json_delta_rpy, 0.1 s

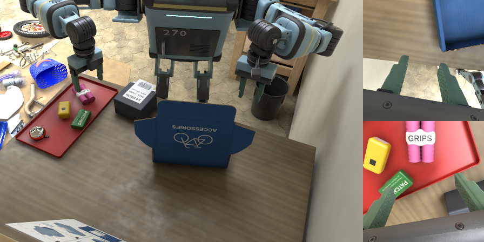R 396 -348 114, 7 -2 -100, -78 62 -7, 90. L 520 198 203, 14 -1 -99, -45 -89 -5, 44. Base. Camera 1291 -36 906, -68 2 -73, -2 100 5

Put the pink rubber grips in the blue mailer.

{"right": {"position": {"x": -5.9, "y": -8.2, "z": -0.2}, "rotation": {"roll": 1.4, "pitch": 0.4, "yaw": -3.8}, "grip": 0.84}}
